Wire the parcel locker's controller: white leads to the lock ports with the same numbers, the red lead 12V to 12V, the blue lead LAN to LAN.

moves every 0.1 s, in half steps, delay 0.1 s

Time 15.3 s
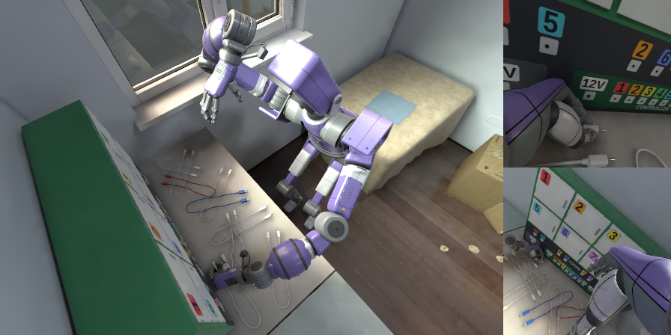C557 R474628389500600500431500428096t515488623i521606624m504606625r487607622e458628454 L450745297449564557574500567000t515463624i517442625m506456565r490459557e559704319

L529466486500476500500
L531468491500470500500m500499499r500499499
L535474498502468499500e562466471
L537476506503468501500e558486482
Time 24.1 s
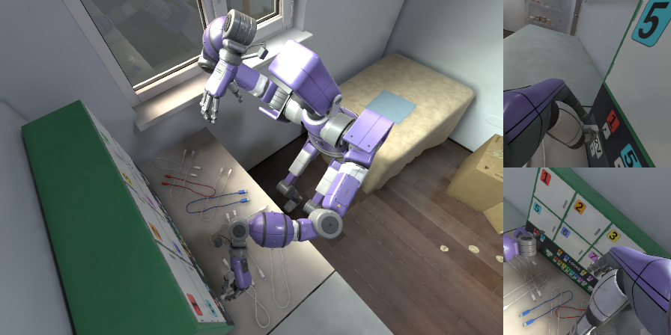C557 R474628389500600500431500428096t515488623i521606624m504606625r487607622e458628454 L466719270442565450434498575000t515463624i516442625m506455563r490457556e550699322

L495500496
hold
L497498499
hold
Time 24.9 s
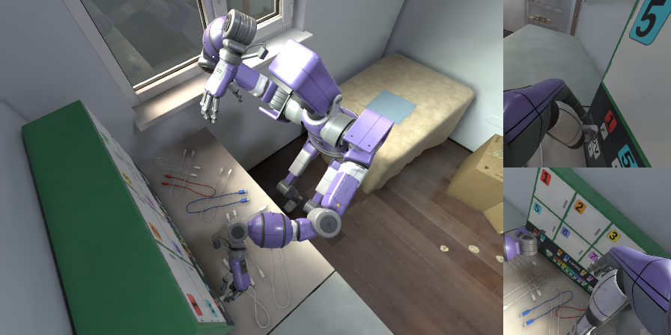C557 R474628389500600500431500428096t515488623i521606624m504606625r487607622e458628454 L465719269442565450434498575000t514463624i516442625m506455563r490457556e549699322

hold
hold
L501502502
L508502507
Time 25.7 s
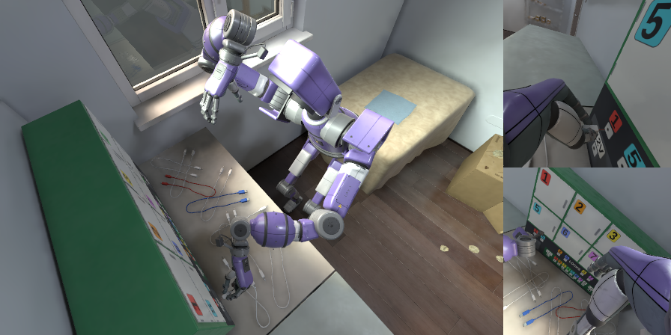C557 R474628389500600500431500428096t515488623i521606624m504606625r487607622e458628454 L467719271442564450434498575000t515463624i516442625m506455563r490457556e552700321

hold
hold
L498502496498502501500
L497502495497504499500
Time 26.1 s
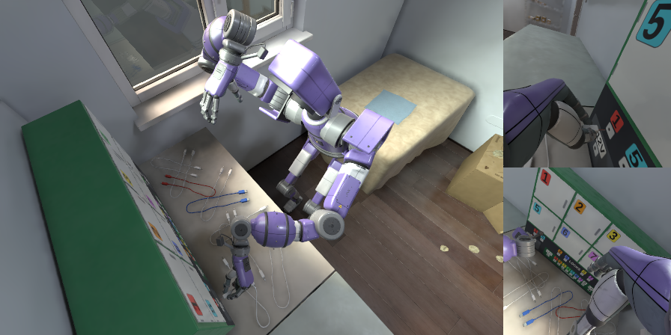C557 R474628389500600500431500428096t515488623i521606624m504606625r487607622e458628454 L467719271442564451434498575000t515463624i516442625m506455563r490457556e552700321

L496504493
L496504493497502499500
L495502496497502499500
L496500497
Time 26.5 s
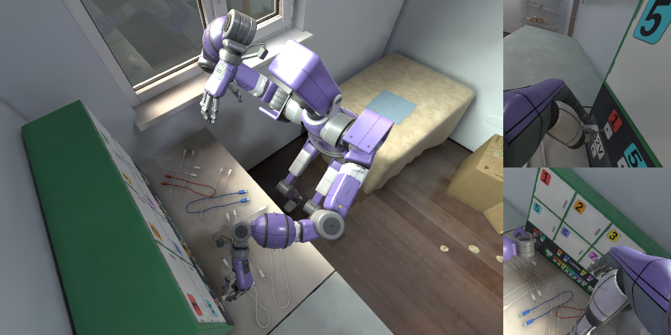C557 R474628389500600500431500428096t515488623i521606624m504606625r487607622e458628454 L467720270441564450436500576000t515463624i516442625m506455563r490457556e552700321

L496500497
L495502496t507469485
L497502495
L497502495
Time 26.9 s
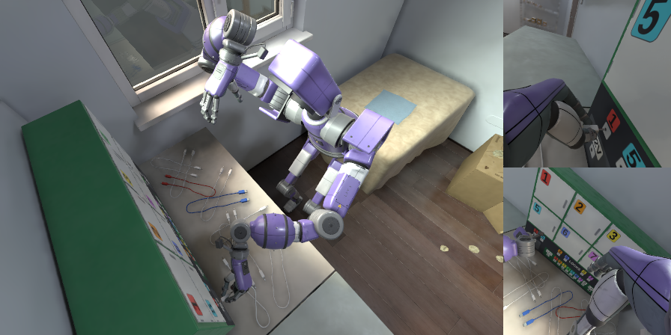C557 R474628389500600500431500428096t515488623i521606624m504606625r487607622e458628454 L466720269441564450436500577000t516463624i516442625m506455563r490457556e551700321

L495502496
L494500496
hold
hold
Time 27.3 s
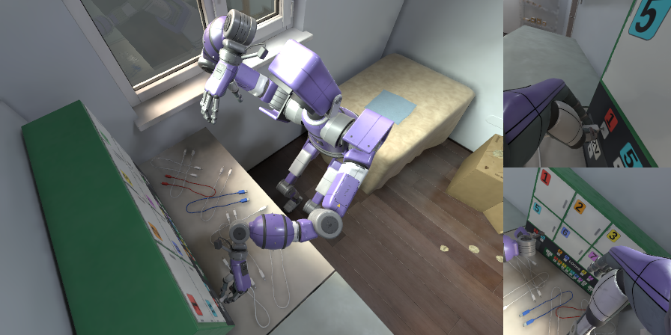C557 R474628389500600500431500428096t515488623i521606624m504606625r487607622e458628454 L465720268441564451436500577000t517463624i516443625m506455563r490457556e550700322

hold
L498500496t504469485
L495500494
hold
hold
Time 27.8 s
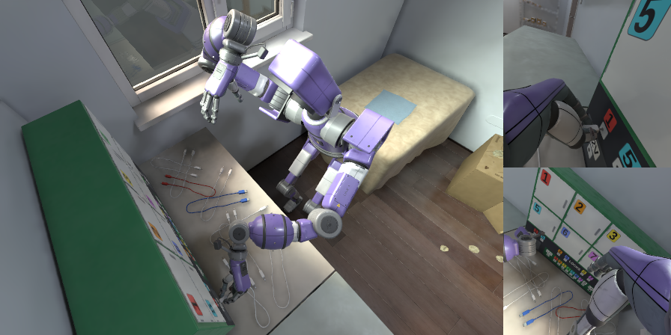C557 R474628389500600500431500428096t515488623i521606624m504606625r487607622e458628454 L465720268441564451436500577000t517463624i516443625m506455563r490457556e550700322

hold
L496502497
L492502497
L490500498
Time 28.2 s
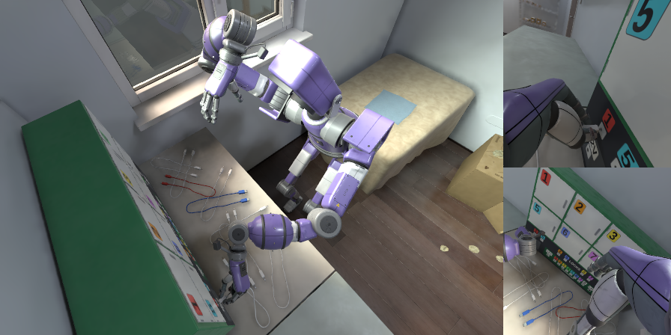C557 R474628389500600500431500428096t515488623i521606624m504606625r487607622e458628454 L464720268441564451436500577000t516463624i516442625m506455563r490457556e549699323

L489502496
L488502495
L487502496
L487502496
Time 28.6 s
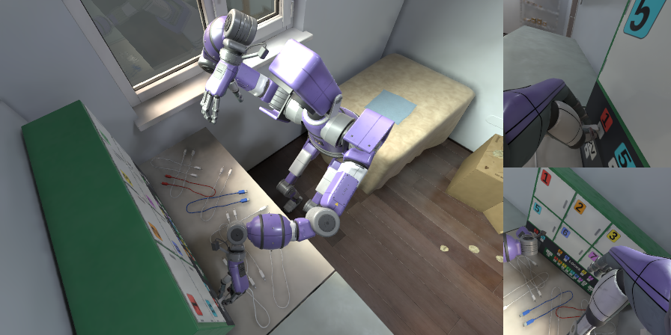C557 R474628389500600500431500428096t515488623i521606624m504606625r487607622e458628454 L463720267441564450435500576000t516463624i516442625m506455563r490457556e547699324

L487502496t504469485
hold
hold
hold
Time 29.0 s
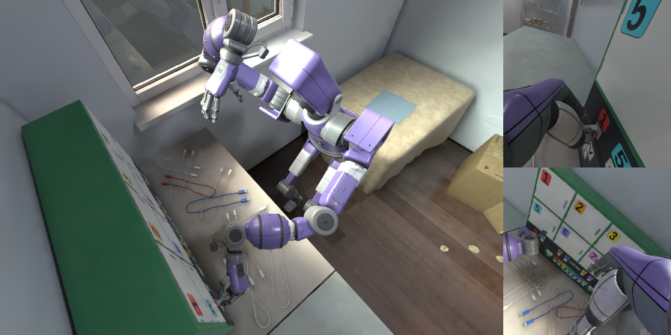C557 R474628389500600500431500428096t515488623i521606624m504606625r487607622e458628454 L463720267442564450435500576000t515463624i516442625m506455563r490457556e547699324

L495502498t502484494i503517493
L498500496t501500500i500501500e506494495
L498500496t500501500i500499500
Lt500501500i500499500
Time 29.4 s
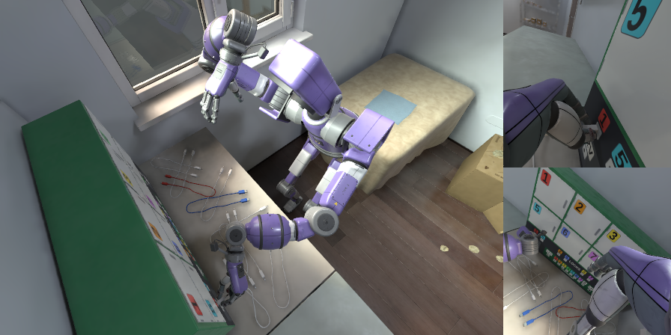C557 R474628389500600500431500428096t515488623i521606624m504606625r487607622e458628454 L463720267441564450435500576000t515464624i516441625m506455563r490457556e547698323

Lt501501500i500498500
Lt501502500i500498500
Lt500508500i499493500m500502503r500501504
Li499495500m500502505r500501505
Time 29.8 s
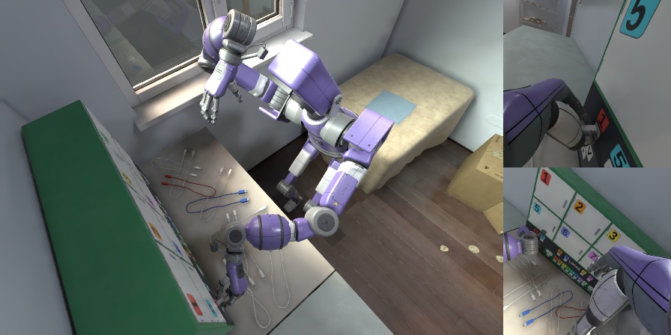C557 R474628389500600500431500428096t515488623i521606624m504606625r487607622e458628454 L462720266441564450436500577005t515467624i516439626m506455563r490457556e547698323

Lt500505500m500501508r500501506
Lt500501500r500501506
L503498501m500500504r500501505
L510492506m500500502
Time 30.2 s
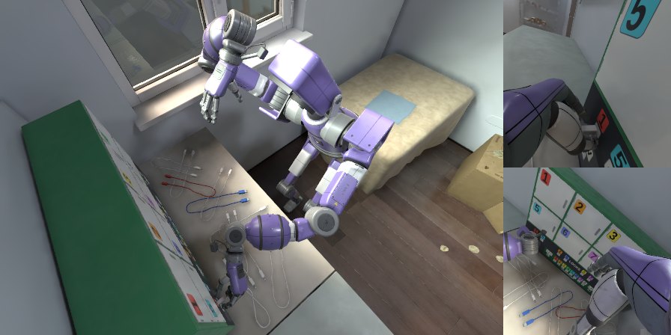C557 R474628389500600500431500428096t515488623i521606624m504606625r487607622e458628454 L462720266441564450436500577012t515473624i515434626m507457570r490459562e547698323

L516484514500504500500m500500502
L522480518500512500500m500500502r500500501
L526480520500520500500m500499502
L528486519500528500500
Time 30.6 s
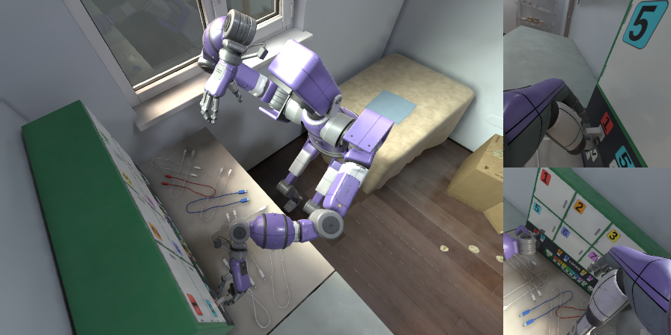C557 R474628389500600500431500428096t515488623i521606624m504606625r487607622e458628454 L466717269438564454440500580012t515472624i515434626m507457573r490460566e555699319

L528490519500534500500
L528496519500538500500e578502472
L529500521502538499500e579500475
L527504522502538499500e575498480
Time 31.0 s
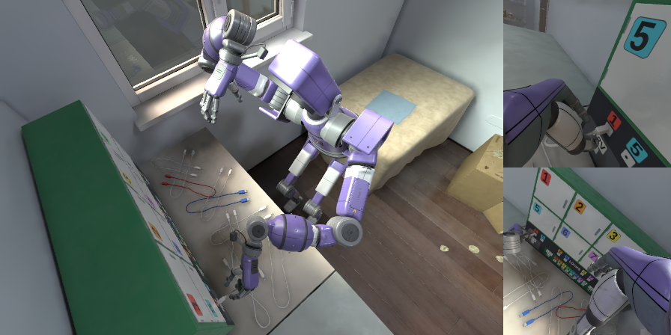C557 R474628389500600500431500428096t515488623i521606624m504606625r487607622e458627454 L472715274429564470461501592012t515472624i515434626m507456574r490460566e571700313

L525510523500538500500
L523512524500538500500
L521512523500538500500
L517514525500538500500
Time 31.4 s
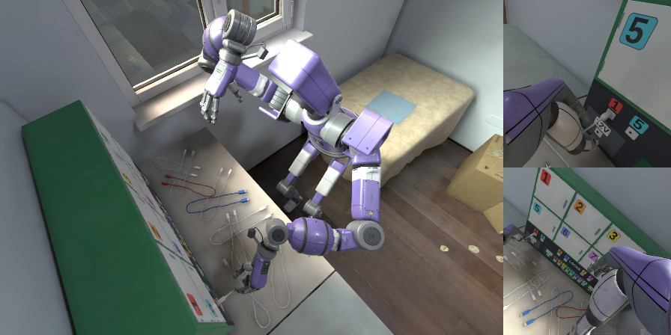C557 R474628389500600500431500428096t515488623i521606624m504606625r487607622e458628454 L476716280424564488484501599012t515472624i515434626m507456574r490460566e582701311

L513518525500538500500
L506520524502536499500
L497522521502536499500e528488497
L489522522500538500500e516486496
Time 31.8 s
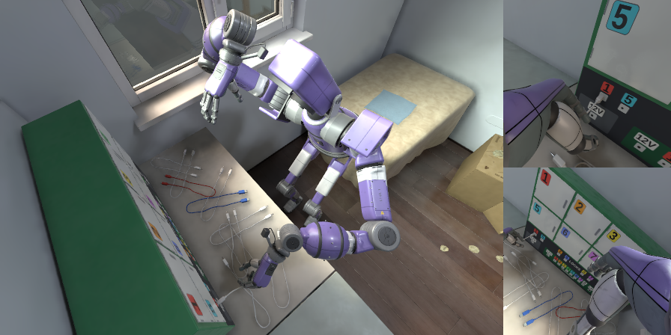C557 R474628389500600500431500428096t515488623i521606624m504606625r487607622e458628454 L478721287424565511515500599012t515472624i515434626m507456574r490460566e594699311

L482522518500538500500
L477524516501538502500
L476524510501536502500
L472524503500536500500
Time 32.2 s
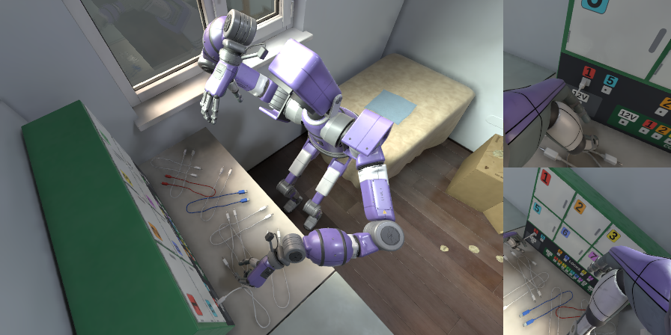C557 R474628389500600500431500428096t515488623i521606624m504606625r487607622e458628454 L475726291430564532542500591012t515472624i515434626m507456574r490460566e593697310

L470522498499538498500
L471524492499536498500
L473524491500536500500
L479528495500532500500
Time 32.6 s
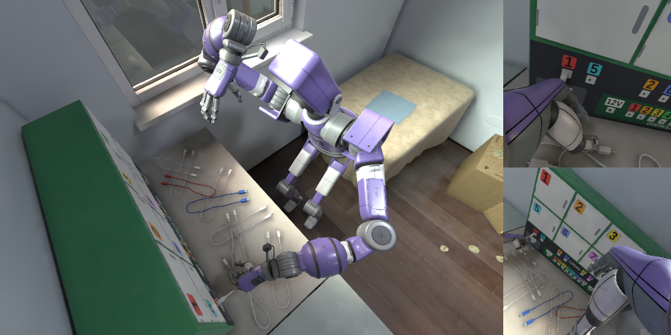C557 R474628389500600500431500428096t515488623i521606624m504606625r487607622e458627454 L469731291441565548564500577012t515472624i515434626m507456574r490460566e583697310

L486526498501528502500
L493528499500520500500
L496528502500514500500m499500500
L498518501
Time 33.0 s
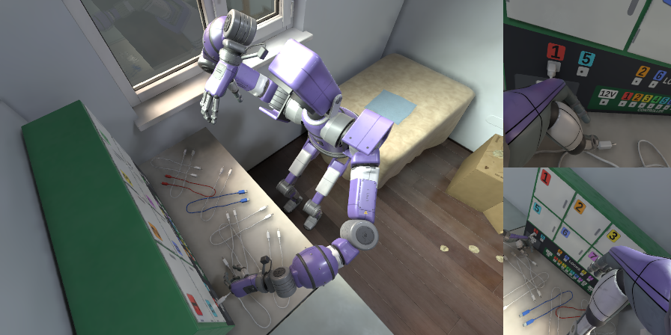C557 R474628389500600500431500428096t515488623i521606624m504606625r487607622e458627454 L467736290451564559576500565012t515472624i515434626m507456574r490460566e574702313

hold
hold
hold
L495502507
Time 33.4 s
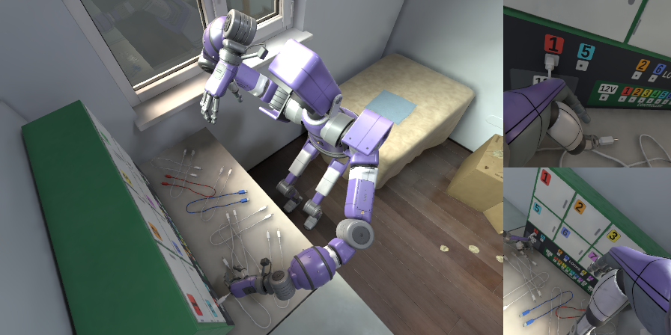C557 R474628389500600500431500428096t515488623i521606624m504606625r487607622e458627454 L467738291451564559577500563012t515472624i515434626m506456574r490460566e574702313

L488506517500502500500
L479514529500504500500e486500503
L474518533500506500500
L475520531
